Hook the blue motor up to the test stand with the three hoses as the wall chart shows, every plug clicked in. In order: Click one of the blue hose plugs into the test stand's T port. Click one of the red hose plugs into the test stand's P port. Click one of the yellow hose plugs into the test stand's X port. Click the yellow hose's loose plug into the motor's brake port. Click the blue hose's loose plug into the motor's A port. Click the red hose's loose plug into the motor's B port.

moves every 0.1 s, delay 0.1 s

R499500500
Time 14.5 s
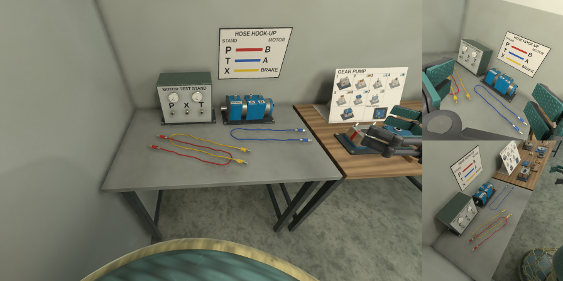C544 R604565332444514582582495557112e681591178

R499502500
R500506500e500506500
R500512500e500513500
R500518500e500520501
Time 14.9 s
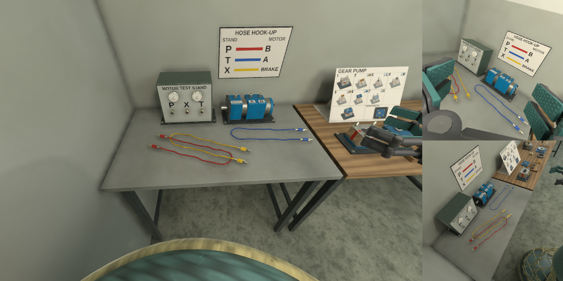C544 R604565331444515582582495557112e681590178

R499523500e500522500
R499528500e499525499
R499525500e500523499
R499522500e500522500
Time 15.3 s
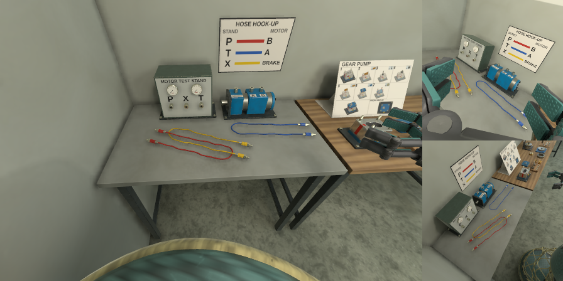C544 R604567331444514582582495557112e681591178

R499522501e500522501
R500519501e500519500
R500517500e500517500
R499518499e500519500
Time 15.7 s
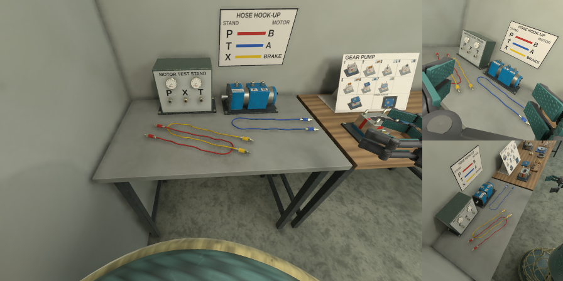C544 R604568332444514582582495557112e680591178

R499521500e500522500
R499520501e501520500
R499519500e500520500
R499519500e500520500
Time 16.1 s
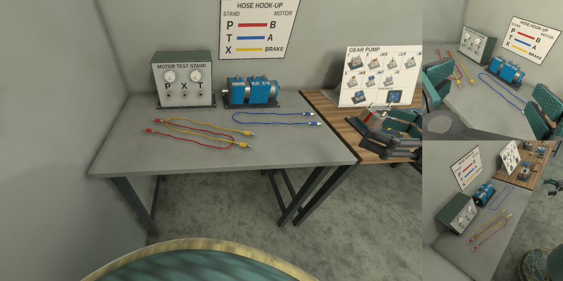C544 R603567332444514582582495557112e681591178

R500518500e500519500
R500517500e500518500
R499514500e501517501
R499509500e501513502
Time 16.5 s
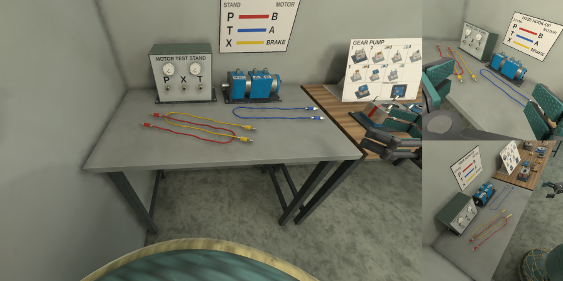C544 R604567331444514582582495557112e681591178

hold
hold
hold
hold
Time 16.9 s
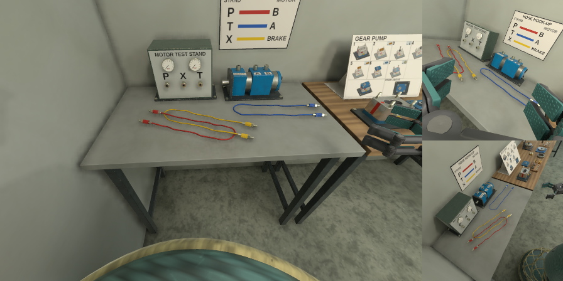C544 R604565332444514582582495557112e681591178

hold
R504503506497501498500
R511507513493502496494
R521512525487505494500
R531516535482508492482
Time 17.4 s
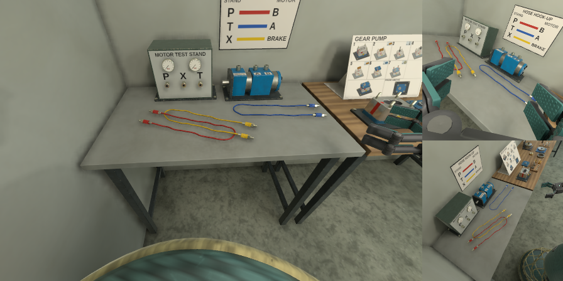C544 R606566334446520581583496556112e682588180

R538516543480511490500
R542514547479514489485
R543510549479518489500
R542507549481520489486
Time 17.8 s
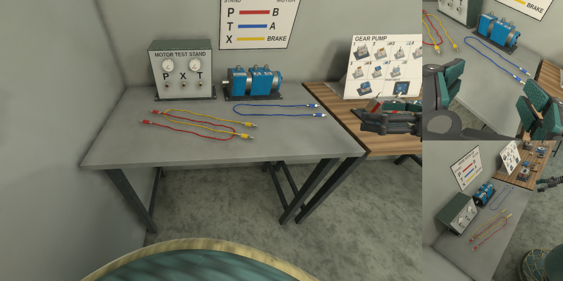C544 R622573352462549579590498544083e686569196

R540502549484522490500
R537498549486523491486
R533494550489525491500
R528492550491526491492
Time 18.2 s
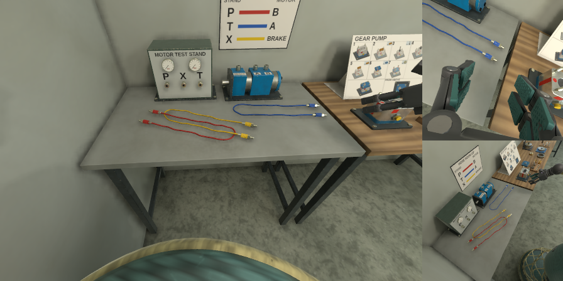C544 R639575373493571570598493516058e684545219

R523490549494527492500
R518489548497527492500
R512489547499528493500
R506490545501529494500
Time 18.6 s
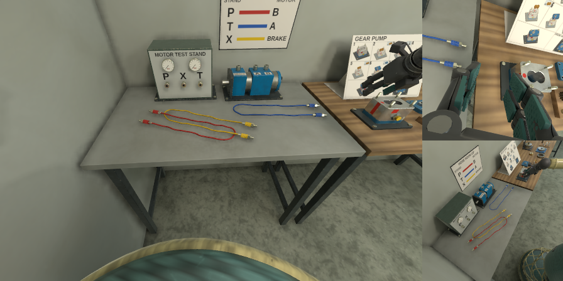C544 R650571394527576559596482479050e674523246

R500490543504529494500
R494493541505529494500e459480564
R488496538506529495500
R483500535508529496500
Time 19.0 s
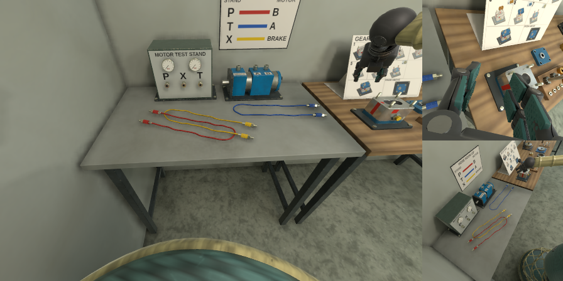C544 R651568413555571544577477441050e657512273

R478504530509529496500
R474508526510529495500
R468513522511530495500
R463519519511530496500
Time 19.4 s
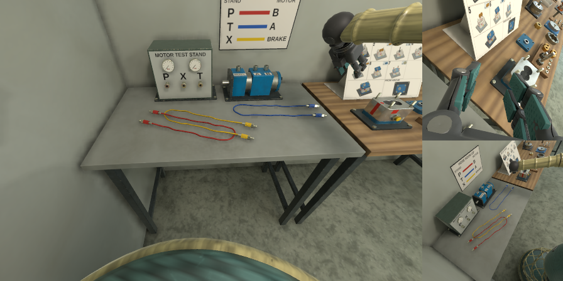C544 R643569426573563524544483412050e637510299

R462527515510527496500
R463534511509524496500
R472538509506518496500
R481537508504511497500
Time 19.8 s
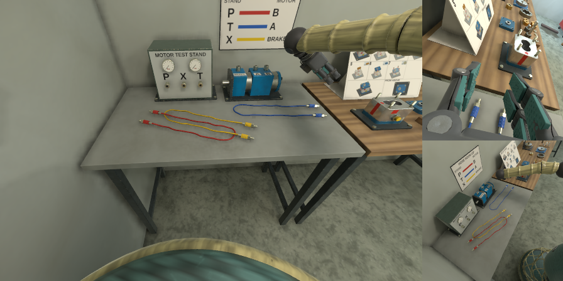C544 R627581433582557501504497400050e617519320

R491532506502505499500
R497526504
R500517503
R500510502
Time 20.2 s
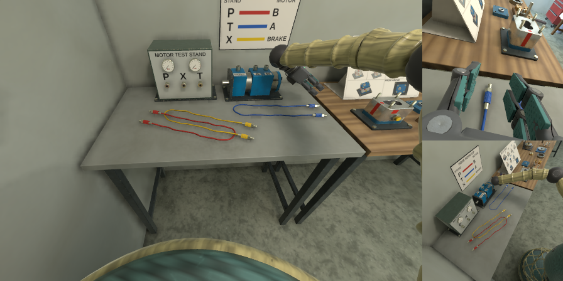C544 R622595435583555494493500400050e610528328

R500503501
hold
hold
R500506498500500500496
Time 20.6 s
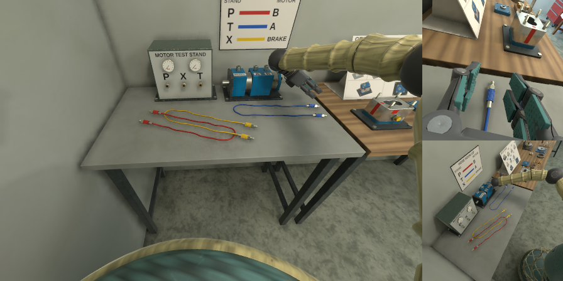C544 R622597436583555495494500400050e610530329

R500513496500499500485
R501521494500498500500
R502526493500498500492
R502525494500498500500
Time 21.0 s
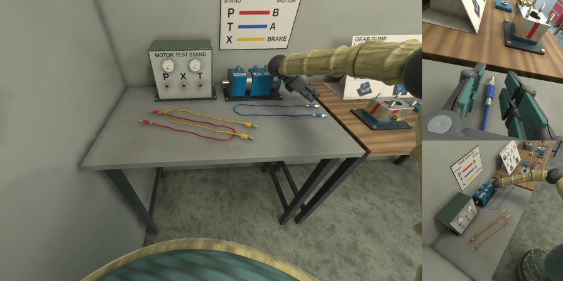C544 R622604434583555496495500400031e612531329

R501520496
R500513498500500500497
R499508500
R499504500
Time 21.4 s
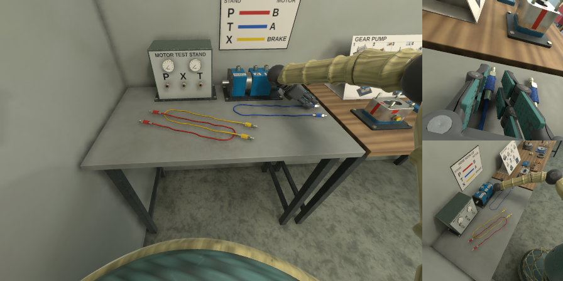C544 R623612433584555497497500400024e614534329

hold
R500502500500500501477
hold
hold
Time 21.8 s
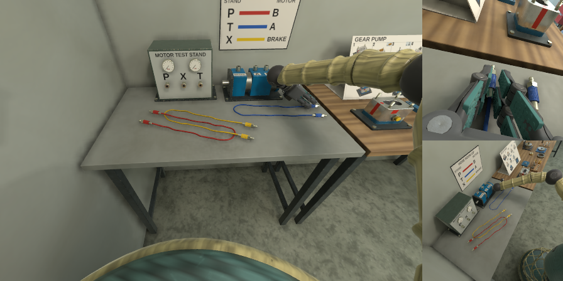C544 R623612433583555497497500400009e614534329

hold
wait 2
R498496500
R494489499500499500500
R481480498500498500500
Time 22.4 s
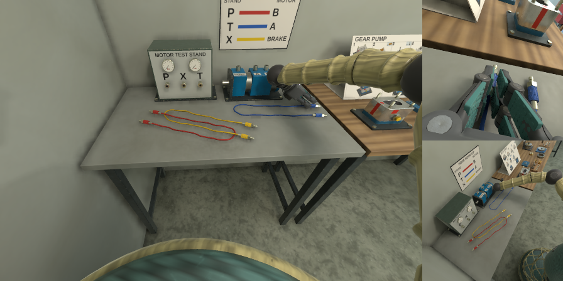C544 R622611432583555497497500400009e614534329

R467476495500496500500
R455479493500490500500
R450485491500485499500
R447489490500481500500
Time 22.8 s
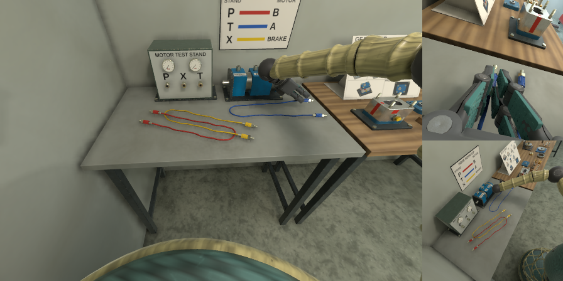C544 R607603430583555507508500400009e611526327

R447492490500480500500
R447493490500479500500
R448495489499479500500
R448495490499478501500
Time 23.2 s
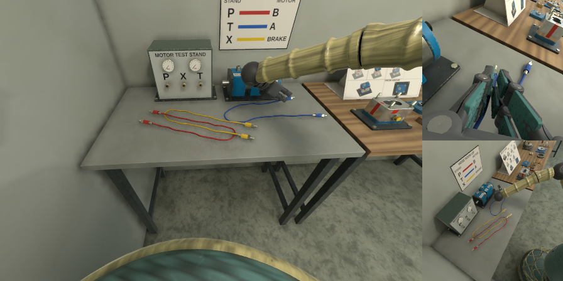C544 R584599426578554532538500408009e609517323

R448495490500478501500
R449494490500478500500
R450495491500478500500
R450495491500478500500
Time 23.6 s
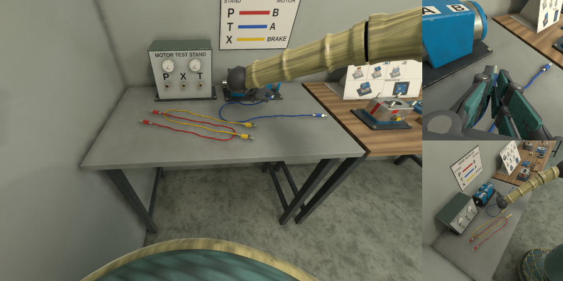C544 R561597421563555555566500425009e607510320

R450495491500478501500
R449495492500478501500
R450495492500478500500
R450495492500478500500
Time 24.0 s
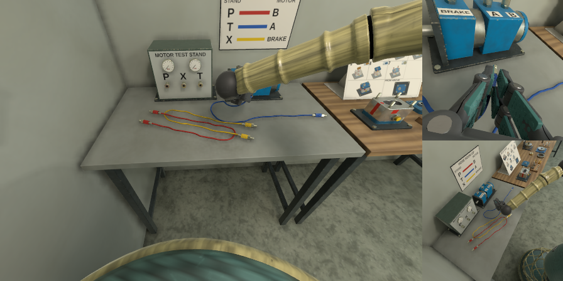C544 R539595417542555572587500450009e605506318

R451495493500478500500
R450495495500478500500
R450496495500478500500
R450495497500478501500
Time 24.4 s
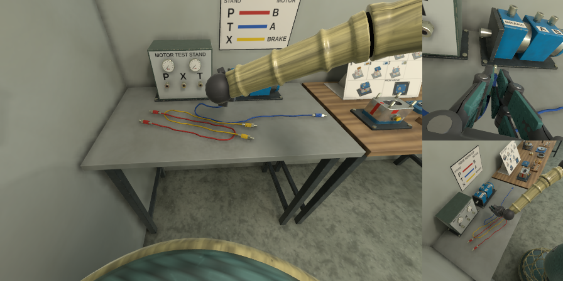C544 R518593414517555582598499480009e604505318

R452495500500480501500
R454495505500485500500
R458496510500490500500
R471498512
